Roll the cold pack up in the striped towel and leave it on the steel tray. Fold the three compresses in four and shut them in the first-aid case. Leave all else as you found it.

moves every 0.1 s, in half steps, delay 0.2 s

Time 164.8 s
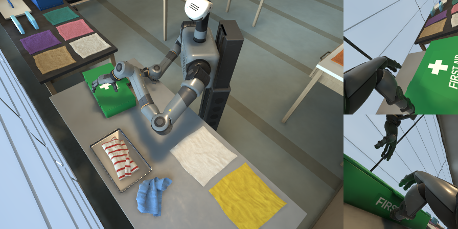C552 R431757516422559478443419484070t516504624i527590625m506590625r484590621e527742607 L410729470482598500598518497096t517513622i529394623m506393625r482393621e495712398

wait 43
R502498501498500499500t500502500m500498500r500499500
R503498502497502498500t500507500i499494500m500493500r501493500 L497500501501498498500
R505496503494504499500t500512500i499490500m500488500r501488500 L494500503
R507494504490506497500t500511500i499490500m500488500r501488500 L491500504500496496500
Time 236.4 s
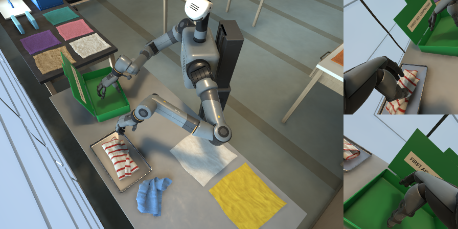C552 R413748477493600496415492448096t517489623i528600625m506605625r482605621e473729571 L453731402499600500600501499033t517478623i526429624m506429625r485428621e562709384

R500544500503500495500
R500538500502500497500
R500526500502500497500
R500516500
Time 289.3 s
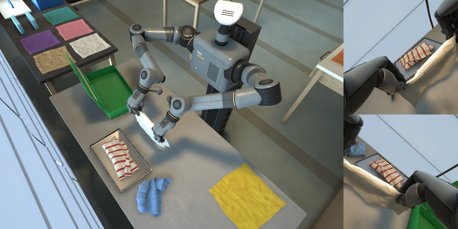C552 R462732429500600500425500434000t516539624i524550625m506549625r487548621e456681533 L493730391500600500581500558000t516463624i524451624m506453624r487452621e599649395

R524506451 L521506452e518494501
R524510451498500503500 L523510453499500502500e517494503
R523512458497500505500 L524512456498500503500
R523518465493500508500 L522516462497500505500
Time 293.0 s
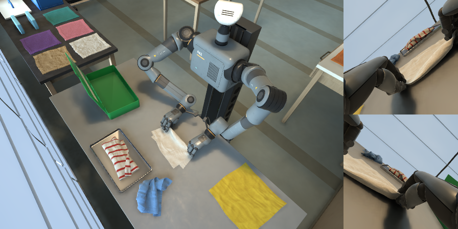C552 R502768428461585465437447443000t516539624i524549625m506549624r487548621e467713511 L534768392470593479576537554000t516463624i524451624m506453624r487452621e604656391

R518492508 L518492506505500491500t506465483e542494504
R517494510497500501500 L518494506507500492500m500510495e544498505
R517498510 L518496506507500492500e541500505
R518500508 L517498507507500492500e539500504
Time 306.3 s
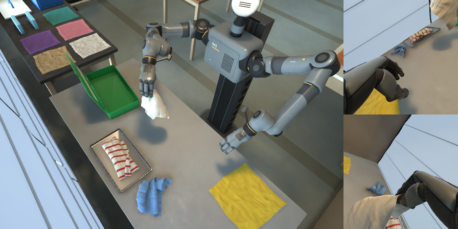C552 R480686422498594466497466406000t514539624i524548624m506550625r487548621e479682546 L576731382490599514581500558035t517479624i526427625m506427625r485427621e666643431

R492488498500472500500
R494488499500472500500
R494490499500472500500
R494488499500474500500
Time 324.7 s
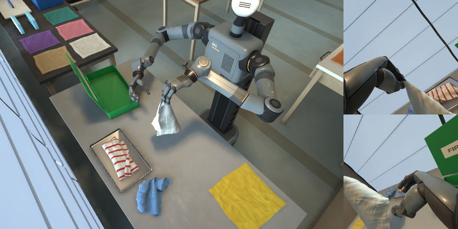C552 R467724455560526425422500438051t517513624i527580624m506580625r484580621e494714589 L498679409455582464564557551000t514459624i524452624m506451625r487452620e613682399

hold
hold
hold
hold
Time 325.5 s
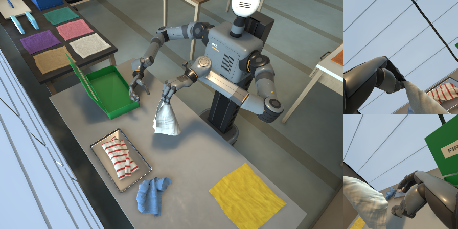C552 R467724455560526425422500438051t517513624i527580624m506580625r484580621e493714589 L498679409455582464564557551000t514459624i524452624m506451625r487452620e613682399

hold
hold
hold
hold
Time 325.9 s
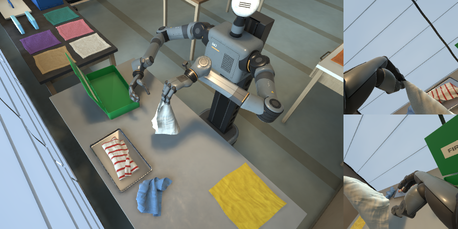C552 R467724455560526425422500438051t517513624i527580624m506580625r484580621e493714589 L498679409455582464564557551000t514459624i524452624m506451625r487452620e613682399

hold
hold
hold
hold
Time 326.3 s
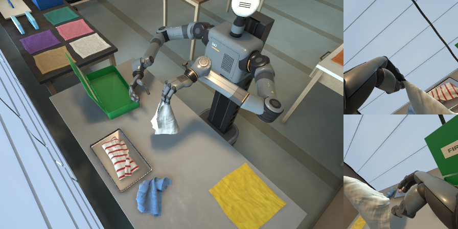C552 R467724455560526425422500438051t517513624i527580624m506580625r484580621e493714589 L498679409455582464564557551000t514459624i524452624m506451625r487452620e613682399

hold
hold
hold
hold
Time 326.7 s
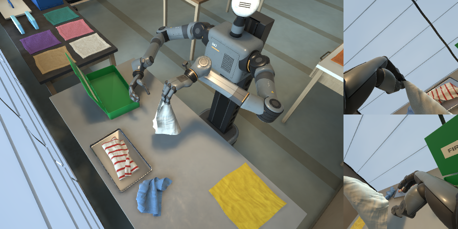C552 R467724455560526425422500438051t517513624i527580624m506580625r484580621e493714589 L498679409455582464564557551000t514459624i524452624m506451625r487452620e613682399

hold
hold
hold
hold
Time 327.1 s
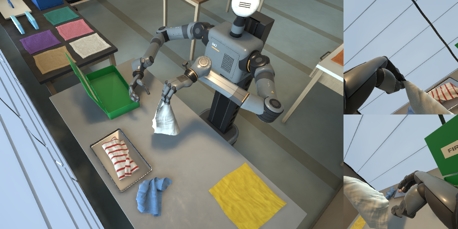C552 R467724455560526425422500438051t517513624i527580624m506580625r484580621e493714589 L498679409455582464564557551000t514459624i524452624m506451625r487452620e613682399

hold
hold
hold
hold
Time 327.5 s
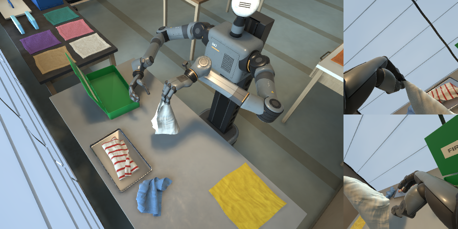C552 R467724455560526425422500438051t517513624i527580624m506580625r484580621e493714589 L498679409455582464564557551000t514459624i524452624m506451625r487452620e613682399

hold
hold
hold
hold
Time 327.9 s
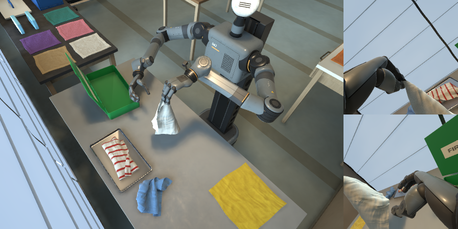C552 R467724455560526425422500438051t517513624i527580624m506580625r484580621e493714589 L498679409455582464564557551000t514459624i524452624m506451625r487452620e613682399

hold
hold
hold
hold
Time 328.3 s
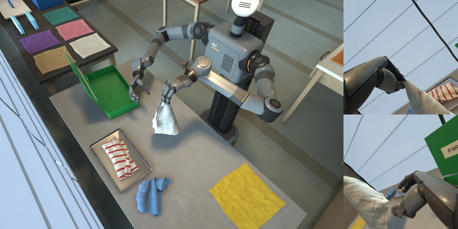C552 R467724455560526425422500438051t517513624i527580624m506580625r484580621e493714589 L498679409455582464564557551000t514459624i524452624m506451625r487452620e613682399

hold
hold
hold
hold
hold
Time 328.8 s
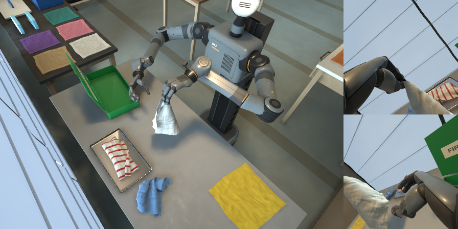C552 R467724455560526425422500438051t517513624i527580624m506580625r484580621e493714589 L498679409455582464564557551000t514459624i524452624m506451625r487452620e613682399

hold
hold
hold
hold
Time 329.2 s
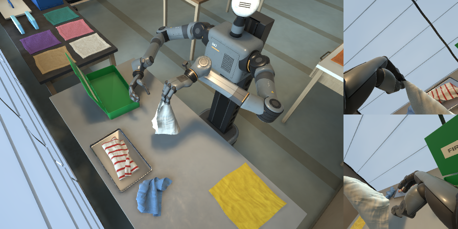C552 R467724455560526425422500438051t517513624i527580624m506580625r484580621e493714589 L498679409455582464564557551000t514459624i524452624m506451625r487452620e613682399

L500500500500502500500
L502498501500506500500
L503498499500510500500
L503498499500516500500
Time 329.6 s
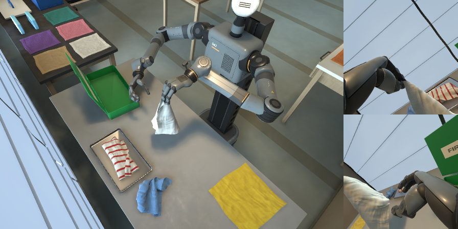C552 R467724455560526425422500438051t517513624i527580624m506580625r484580621e493714589 L498679409455582465565557550000t514459624i524452624m506451625r487452620e614682399

L504496500500522500500
L504496500500528500500
L504496500500530500500
L506496501500532500500
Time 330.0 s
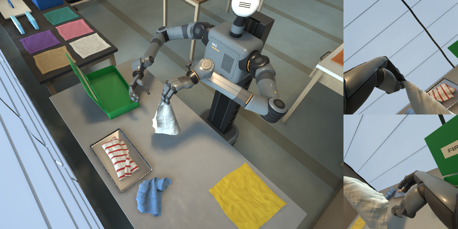C552 R467724455560526425422500437051t517513624i527580624m506580625r484580621e494714589 L498678409451582471571557541000t514459624i524452624m506451625r487452620e621682399

L506496501502534501500e545486503
L504496500502534501500
L504496500500532500500
L503496499500532500500
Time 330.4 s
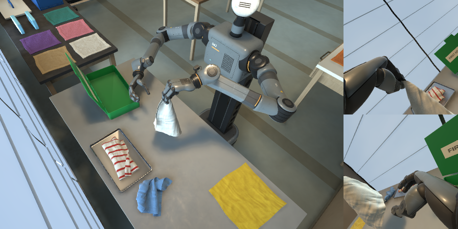C552 R467724455560526425422500437051t517513624i527580624m506580625r484580621e494714589 L499678410445582486580557520000t513459623i524452624m506450625r487452620e629680399

L503494499500534500500
L504494500500534500500
L505496499500532500500
L504496498500532500500
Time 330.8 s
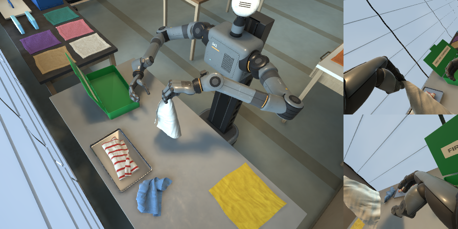C552 R467724455560526425422500438051t517513624i527580624m506580625r484580621e494714589 L500677410443582498582557502000t513459623i524453624m506450626r487452620e634675400

L503496499500534500500
L502496501500534500500
L502496501501534498500
L503494502500534500500e466522494
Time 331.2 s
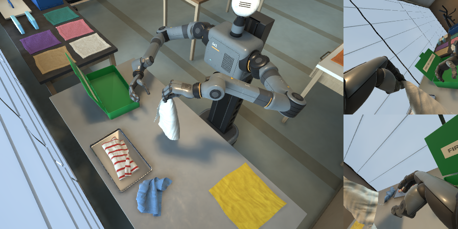C552 R467724455560526425422500438051t517513624i527580624m506580625r484580621e494714589 L501676410444582512580557483000t513459623i523453624m506450626r487452620e632675400

L503496502500534500500
L502494501500534500500
L502496501500532500500
L502496501500530500500
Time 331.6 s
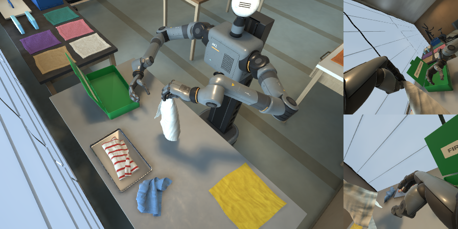C552 R467724455560526425422500438051t517513624i527580624m506580625r484580621e493714589 L501675411449582526573557463000t513459623i523453624m506449626r487452620e623681399

L502496501500524500500
L500496500500518500500
L500498500500512500500
L502498501500508500500
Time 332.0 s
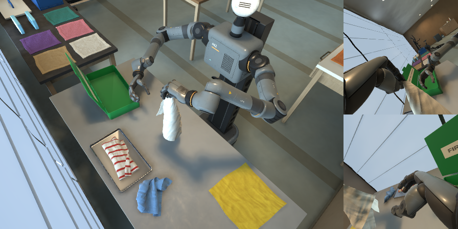C552 R467724455560526425422500438051t517513624i527580624m506580625r484580621e493714589 L502674411455582536564558449000t513458623i523453624m506449626r487452620e615683399

hold
hold
hold
hold
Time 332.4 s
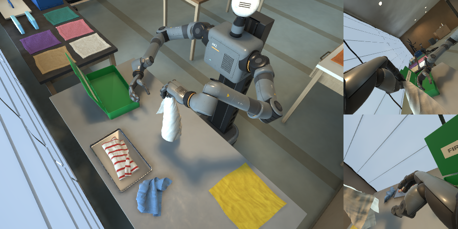C552 R467724455560526425422500438051t517513624i527580624m506580625r484580621e493714589 L502674412457582538562558446000t513458623i523453624m506449626r487452620e614684399

hold
hold
hold
hold
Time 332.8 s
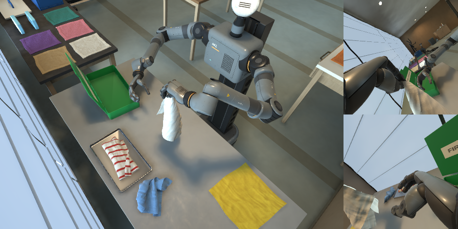C552 R467724455560526425422500438051t517513624i527580624m506580625r484580621e493714589 L502674411457582538562558446000t513458623i523453624m506449626r487452620e614684399

hold
hold
hold
L500500500500502500500
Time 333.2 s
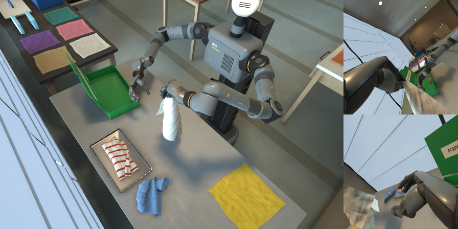C552 R467724455560526425422500438051t517513624i527580624m506580625r484580621e493714589 L502674411457582538562558446000t513458623i523453624m506449626r487452620e614684399

hold
hold
hold
hold
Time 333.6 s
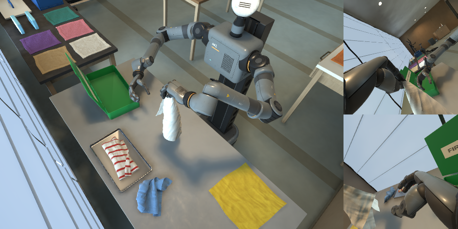C552 R467724455560526425422500438051t517513624i527580624m506580625r484580621e493714589 L502674411457582538561557446000t513458623i523453624m506449626r487452620e613684399

hold
hold
hold
hold
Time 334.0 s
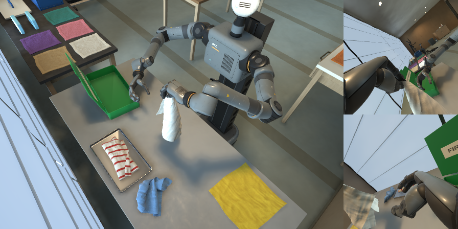C552 R467724455560526425422500438051t517513624i527580624m506580625r484580621e493714589 L502674411457582538561557446000t513458623i523453624m506449626r487452620e613684399

hold
hold
R503500499500498500500 L502500501
R504498498500496500500 L503500502500502500500
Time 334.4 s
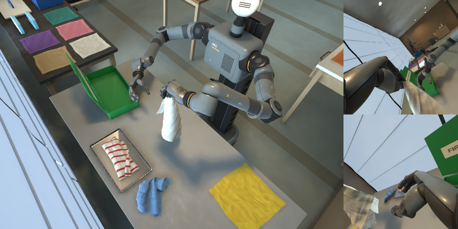C552 R467724455560526425422500438051t517513624i527580624m506580625r484580621e493714589 L502674411457582538561557446000t513458623i523453624m506449626r487452620e613684399

R504498498501494498500 L505500503500506500500
R505498496499492497500 L507500504500510500500
R507496492498488499500 L508498507500512500500
R510494492498484499500 L511498509500514500500
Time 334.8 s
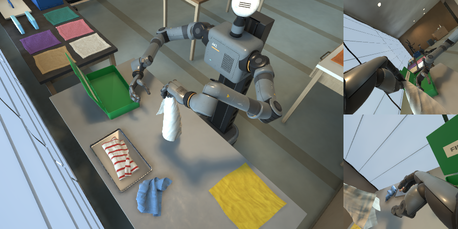C552 R468724454565525428425501433051t517513624i527580624m506580625r484580621e494716587 L503674412459582540559557443000t513458623i523453624m506449626r487452620e613684399

R511494490498482499500 L513500510500516500500
R513494489498482499500 L515500511500516500500
R513492489499482497500 L515500511500516500500e493496500
R511492490501482498500 L513500510500518500500
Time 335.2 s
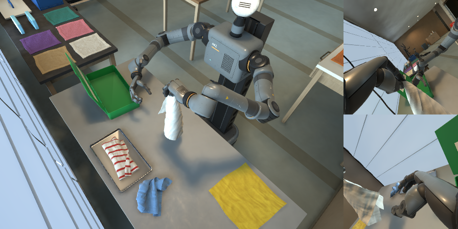C552 R470723453573524436434500425051t517513624i527580624m506580625r484580621e493720581 L506674414463582544553558437000t513458623i523453624m506449626r487452620e610685400

R511494490501480498500 L513498510500518500500
R511494490498480499500 L513500510500516500500
R513494489498482499500e493498468 L513500510500516500500
R513494489499482497500e492494470 L515500511500518500500
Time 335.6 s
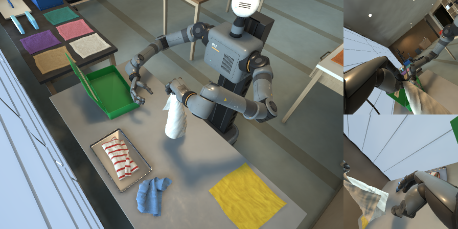C552 R473722451582522447445501416051t517513624i527580624m506580625r484580621e492722574 L509674417469582548544558431000t513458623i523453624m506449626r487452620e608684400

R513494489499482497500 L515500511498518499500
R513494489498482499500 L512500512499516497500
R511494490498482499500 L512498512501516498500
R511494490499482497500 L515500511500518500500
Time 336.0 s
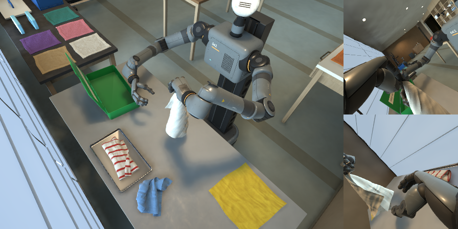C552 R477720448589521460459501409051t517513624i527580624m506580625r484580621e490721567 L512674420476582552535557426000t513458623i523453624m506449626r487452620e605684401

R512494488501482498500 L515500511500518500500
R513494489500482500500 L513500510500516500500
R513494489498482499500 L515500511500516500500
R512494488498482499500 L513500513500518500500
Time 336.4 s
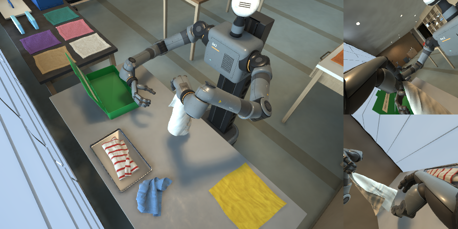C552 R479719447594519471470501405051t517513624i527580624m506580625r484580621e489721559 L515674422482582554526557422000t513458623i523453624m506449626r487452620e602684401

R512494488499482497500 L512500512500516500500
R511494490499484497500 L511500509500514500500
R511494493498486499500 L509500508500512500500
R510496494500490500500 L508498507500510500500
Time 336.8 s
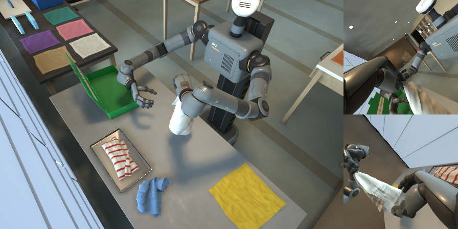C552 R482718445597517483483501401051t517513624i527580624m506580625r484580621e488719551 L518674424488582556517557420000t513458623i523453624m506449626r487452620e599685402

R505498496500494500500 L506498506500508500500
R502498497500496500500 L504500505
hold
hold
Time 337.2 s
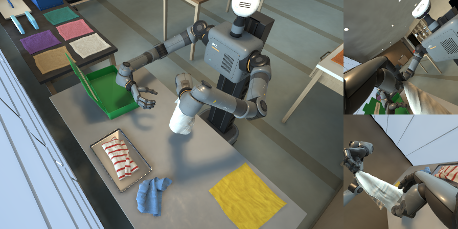C552 R483717444598517489489500401051t517513624i527580624m506580625r484580621e488718547 L519674425491582557512557419000t512458623i523453624m506449626r487452620e598685402

hold
hold
hold
hold
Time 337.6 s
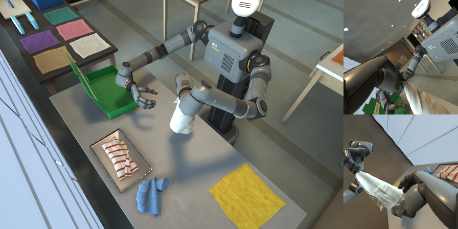C552 R483717444598517489489500401051t517513624i527580624m506580625r484580621e488718547 L519674425491582557512557419000t512458623i523453624m506449626r487452620e598685402

hold
hold
hold
hold
hold
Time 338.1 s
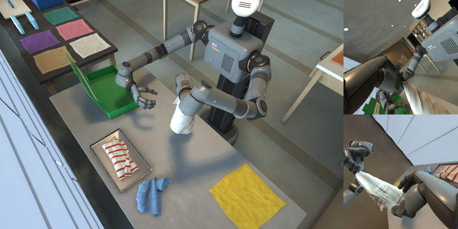C552 R483717444598517489489500401051t517513624i527580624m506580625r484580621e488718547 L519674425491582557512557419000t512458623i523453624m506449626r487452620e598685402

hold
hold
hold
hold
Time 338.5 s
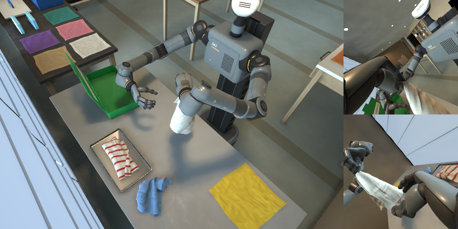C552 R483717444598517489489500401051t517513624i527580624m506580625r484580621e488718547 L519674425491582557512557419000t512458623i523453624m506449626r487452620e598685402

hold
hold
R507500500t500502500i500499500m500498500r500498500
R512500500t500506500i500495500m500495500r500495500
R520500498499498497500m500495500
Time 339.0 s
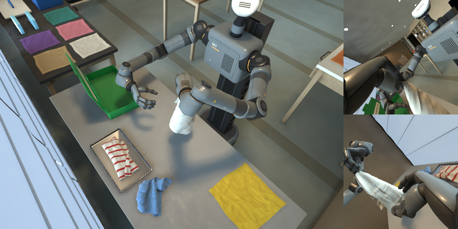C552 R483717444598517489489500401051t517513624i527580624m506580625r484580621e488718547 L519674425491582557512557419000t512458623i523453624m506449626r487452620e598685402

R530500497t500505500i500495500m500496500r500496500
R536502493499500497500t500508499i500496500
R538500494499500497500t500501500i500499500
R540500496500500496500t500505499i500497499m500498499
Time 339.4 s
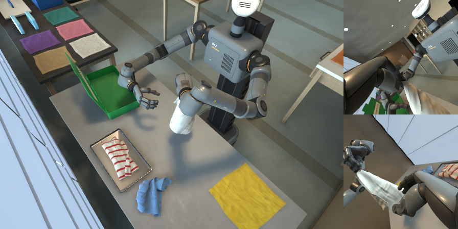C552 R488717443598516490490500401039t517519624i526575624m506575625r485575621e489721549 L519674425491582557512557419000t512458623i523453624m506449626r487452620e598685402

R541502494t500497500i500501500m500499500
R541504494499498497500m500501500
R541502494499498497500m500501501e504508509
R540502496500500496500m500501500
